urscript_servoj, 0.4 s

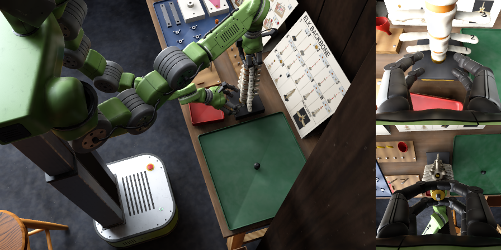R joints -23 55 44 1 43 -124 157, 636 42 1131, 1 0 -100, 0 -100 0, 0, tips 19 -6 129, 18 4 129, -18 5 130, -18 -5 130. L joints -26 -12 31 67 135 46 -60, 602 43 879, 81 0 -59, 0 -100 0, 60, tips 18 38 147, 18 -38 147, -18 -38 146, -18 38 146. Torso joints 812. Base. Camera 270 -706 2196, 7 47 -88, 96 -28 -7
servoj([-0.4060, 0.9646, 0.7640, 0.0181, 0.7531, -2.1652, 2.7327]) # right
rq_move(255) # right
set_thumb([0.019, -0.006, 0.129]) # right
set_index([0.018, 0.004, 0.129]) # right
set_middle([-0.018, 0.005, 0.130]) # right
set_ring([-0.018, -0.005, 0.130]) # right
servoj([-0.4515, -0.2052, 0.5356, 1.1674, 2.3531, 0.8101, -1.0413]) # left
rq_move(134) # left
set_thumb([0.018, 0.038, 0.147]) # left
set_index([0.018, -0.038, 0.147]) # left
set_middle([-0.018, -0.038, 0.146]) # left
set_ring([-0.018, 0.038, 0.146]) # left
set_torso([0.812])
set_base([0.000, 0.000, 0.0000])

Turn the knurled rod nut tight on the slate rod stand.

servoj([-0.4054, 0.9872, 0.7313, 0.0235, 0.7520, -2.1654, 2.7920]) # right
rq_move(224) # right
set_thumb([0.019, -0.016, 0.131]) # right
set_index([0.018, 0.015, 0.130]) # right
set_middle([-0.018, 0.016, 0.130]) # right
set_ring([-0.018, -0.015, 0.130]) # right
servoj([-0.4471, -0.1850, 0.5112, 1.1377, 2.3539, 0.7869, -1.0220]) # left
rq_move(133) # left
set_middle([-0.018, -0.039, 0.148]) # left
set_ring([-0.018, 0.052, 0.147]) # left
set_base([0.000, 0.000, -0.0001])
